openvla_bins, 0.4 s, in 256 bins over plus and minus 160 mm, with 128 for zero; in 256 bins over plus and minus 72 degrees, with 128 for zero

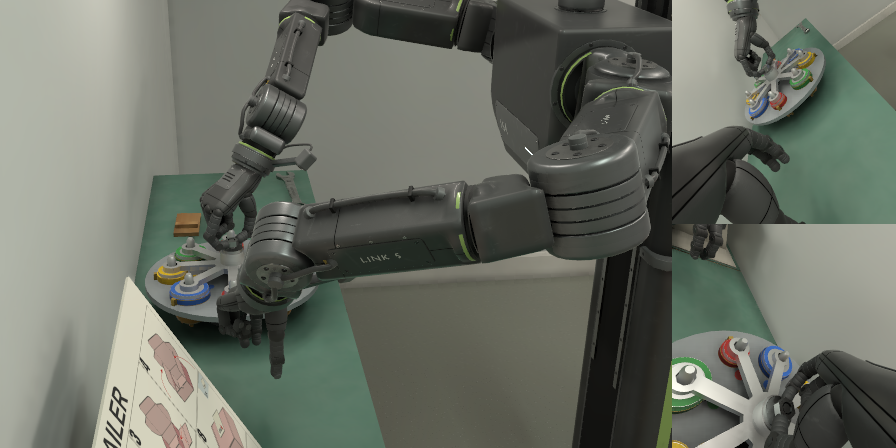R -150 34 1283, 1 91 40, -77 27 -58, 5, tips 14 27 89, 16 52 91, 5 38 53, -9 36 47, -18 35 43. L -85 148 1031, 0 92 39, 46 35 -82, 62, tips 13 -2 105, 20 -77 106, 5 -77 105, -9 -34 55, -18 -33 50. Base. Camera 1419, 1 -92 -39

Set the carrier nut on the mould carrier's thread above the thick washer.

129 127 129 127 200 160 0 128 126 129 128 130 129 128 128 128 128 128 128 128 128 128 128 128 128 128 128 128 198 128 128 128 128 128 128 128 128 128 128 128 128 128 128 128 128 128 128
